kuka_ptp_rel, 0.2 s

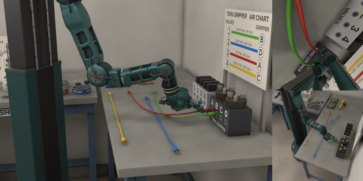R joints -13 13 91 8 -92 -35, 545 198 54, 54 62 -57, 37 43 82, 26, tips 0 35 135, 14 8 161, -11 6 158. Torso joints 722. Base. Camera 909 -1158 526, -41 87 -27, 90 43 -1

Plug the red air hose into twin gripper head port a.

PTP_REL {A1 -0.04, A2 0.04, A3 -0.09, A4 -0.02, A5 0.03, A6 0.03}
GRIP(33.6)
SET_index({index_x 3.2, index_y 1.9, index_z 0.6})
SET_middle({middle_x -3.4, middle_y 2.0, middle_z -0.5})
